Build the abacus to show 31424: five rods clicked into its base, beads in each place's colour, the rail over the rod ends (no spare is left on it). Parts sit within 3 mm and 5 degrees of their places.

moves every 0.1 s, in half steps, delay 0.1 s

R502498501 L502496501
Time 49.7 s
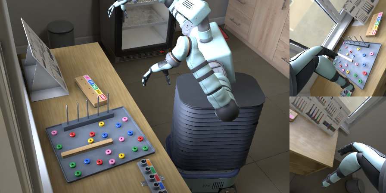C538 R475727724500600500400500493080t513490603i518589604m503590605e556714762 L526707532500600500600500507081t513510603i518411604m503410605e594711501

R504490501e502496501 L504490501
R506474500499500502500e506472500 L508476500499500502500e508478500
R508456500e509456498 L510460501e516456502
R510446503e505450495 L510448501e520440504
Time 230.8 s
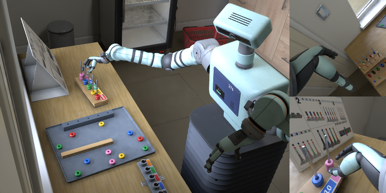C538 R439766636449570451431500572018t513519605i512562606m505537556e552745635 L567680407500600500592500539081t513510603i518411604m503410605e651675405

R543414450m500500504
R532424432
R522436417
R510452405m500500501
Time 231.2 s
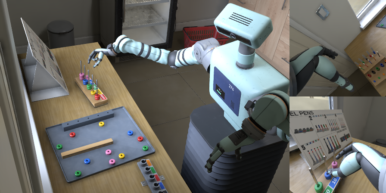C538 R448748626449571451431499572020t513517605i512563605m505537561e557744639 L567680407500600500592500539081t513510603i518411604m503410605e651674406

R500468398
R493482394
R489492393
R484500394
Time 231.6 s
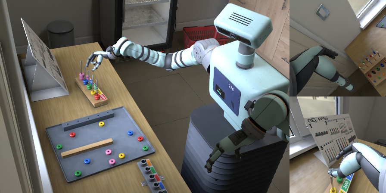C538 R449742604449571451431500572020t513517605i512563605m505537562e549746632 L567680407500600500592500539081t513510603i518411604m503410605e651674406

R484506396e452512441
R483512398e457512438
R485518398498500499500e463514431
R485524400e470514429
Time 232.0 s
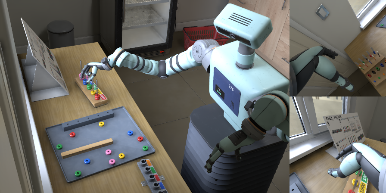C538 R445743581449571451431500572020t513517605i512563605m505537562e540749619 L567680407500600500592500539081t513510603i518411604m503410605e651675405

R484530402500500500500e474512430
R486538404e477510433
R485544408e481508434
R484548410e485504435
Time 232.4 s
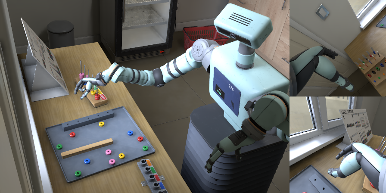C538 R441751559449571451431500572020t513517605i512563605m505537562e534751604 L567680407500600500592500539081t513510603i518411604m503410605e651675405

R485550413e485500435
R485550413e485496435
R485550413e484492433
R485550415e482488431
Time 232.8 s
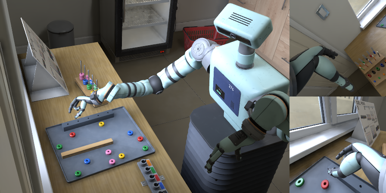C538 R437762538449571451431500572020t513517605i512563605m505537562e530752590 L567680407500600500592500539081t513510603i518411604m503410605e651675405

R486548419e484482431
R490536439e487482444
R494522463
R498510485
